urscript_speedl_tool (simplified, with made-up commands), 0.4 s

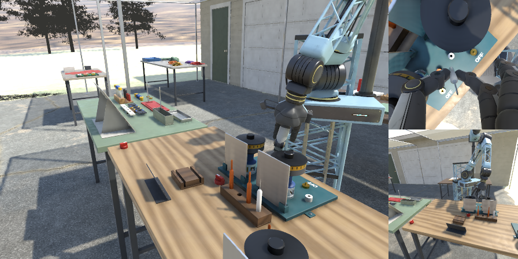R 287 375 846, -15 98 15, 46 -6 88, 6, tips 0 -17 174, 30 95 176, 0 12 176, -30 108 170. Base. Camera 1362, -1 33 94, 100 3 0

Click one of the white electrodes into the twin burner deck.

speedl(in_tool([0.056, -0.003, 0.061, -0.04, -0.01, -0.01]), a=5)
rq_move(255)
set_thumb([0.000, 0.000, 0.000])
set_index([0.000, 0.000, 0.000])
set_middle([0.000, 0.000, 0.000])
set_ring([0.000, 0.000, 0.000])
set_base([0.000, 0.000, 0.000])
